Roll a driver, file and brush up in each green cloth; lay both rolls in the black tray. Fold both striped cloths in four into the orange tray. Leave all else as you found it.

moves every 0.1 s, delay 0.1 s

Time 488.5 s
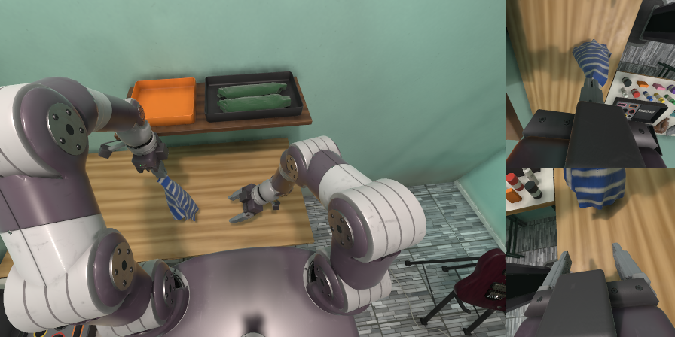C556 R479694331425566491489500599080e531591314 L433640339500600500511500401001e445540285 E494556

hold
R500499499
hold
hold
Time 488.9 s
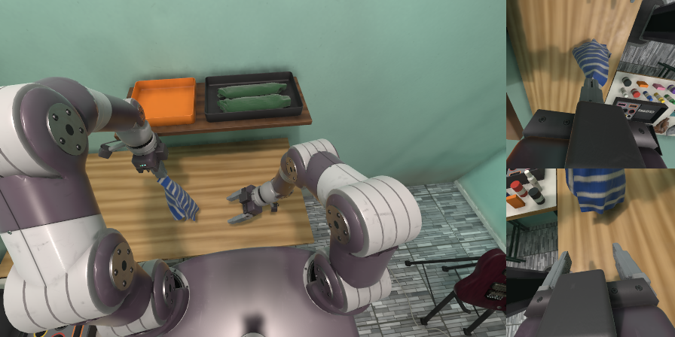C556 R479693331424564492489500599080e531591314 L433640339500600500511500401001e445540285 E494556

R500500499
hold
R500499499
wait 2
L500499498500497500500
L501499496500493500500
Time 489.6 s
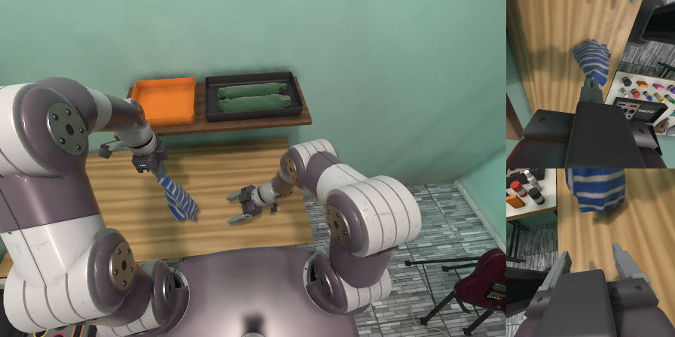C556 R479694331424564492489500599080e531591314 L433640339500600500512500401001e445540285 E494556

L501499496500491500500
L501499496500490500500
L501500495500488500500
L501500495500486500500
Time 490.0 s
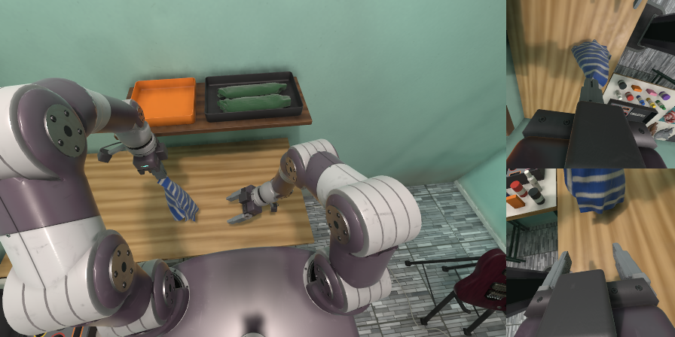C556 R479694331424564492489500599080e531591314 L433640337500600500526500403001e445539284 E494556

L501499495500484500500
L502499495500484501500
L502499495500485501500
L501499495500485500500
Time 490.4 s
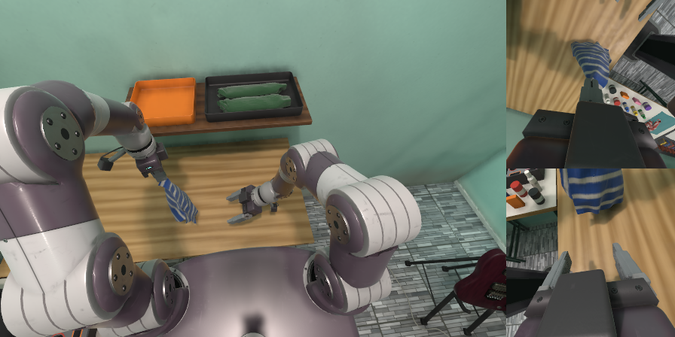C556 R479694331424564492489500599080e531591314 L433640336499600500548500412001e446539283 E494556

L501499495500484500500
L501499495500484500500
L501499494500484500500
L501499494500484500500
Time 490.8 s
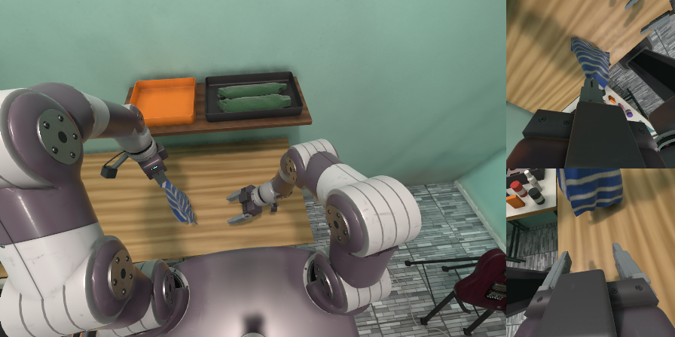C556 R479694331424564492489500599080e531591314 L434640334500600500568500427001e446538281 E494556

L502499495500485500500
L502499495500485500500
L501499495500484500500
L501499495500484500500
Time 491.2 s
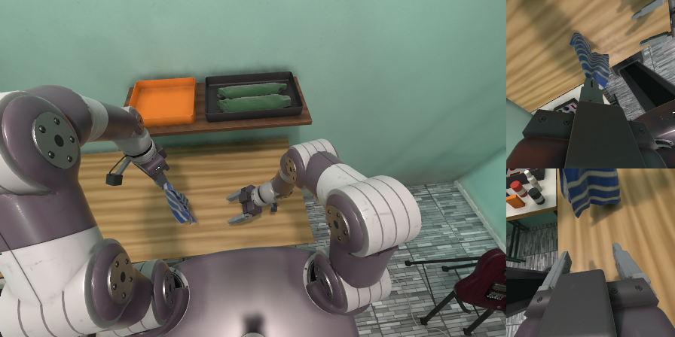C556 R479694331424564491489500599080e531591314 L434640332500600500584500445001e446538280 E494556

L501499495500484500500
L502499494500484500500
L502499494500485500500
L501499495500485500500
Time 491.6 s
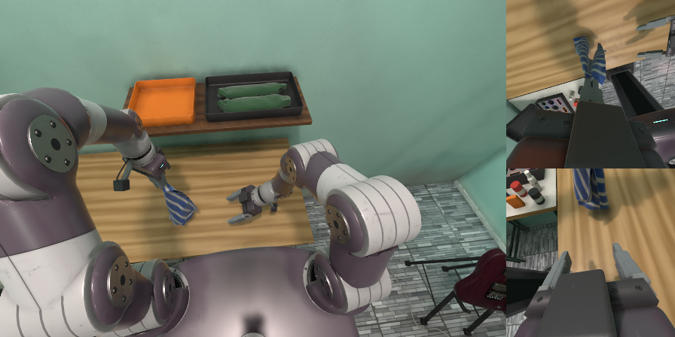C556 R479694331424564491489500599080e531591314 L434640330500600500594500467001e446538278 E494556

L501499495500484500500
L501499495500484501500
L501499495500484501500
L502499495500484500500
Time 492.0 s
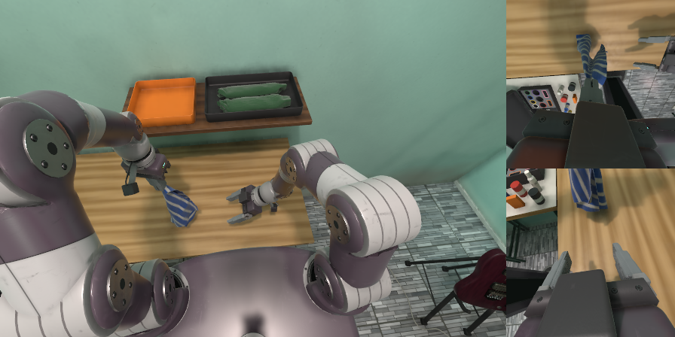C556 R479694331424564491489500599080e531591314 L435640328500600500600500491001e447537277 E494556

L502499495500485500500
L501499494500485500500
L501499495500487500500
L501499496500490500500
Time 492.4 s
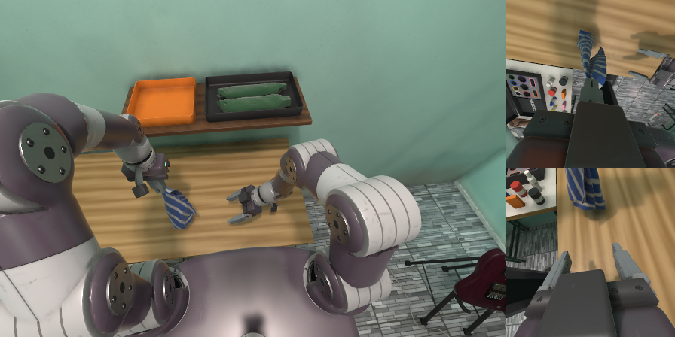C556 R479694331424564491489500599080e531591314 L435640326500600500599500515001e447537275 E494556

L501499496500491500500
L501499497500492500500e500497500
L501500498500495500500
L501500498
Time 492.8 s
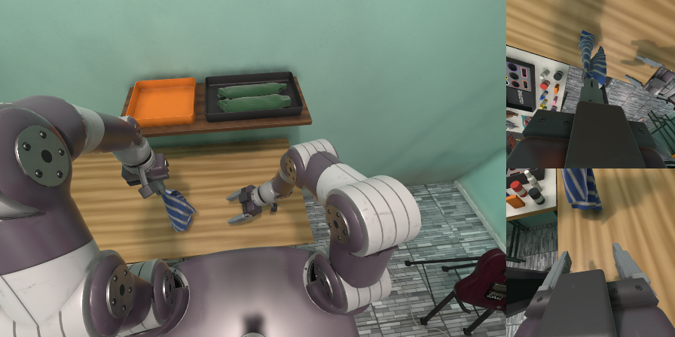C556 R479694332424564492489500599080e530592314 L435641325500600500596500527001e447537276 E494556

hold
hold
hold
hold
hold
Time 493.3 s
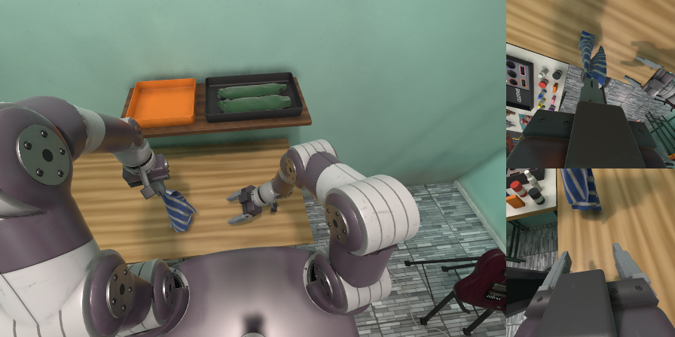C556 R479694331424564492489500599080e530592314 L435641325500600500596500528001e447537275 E494556

L500499499
hold
hold
hold
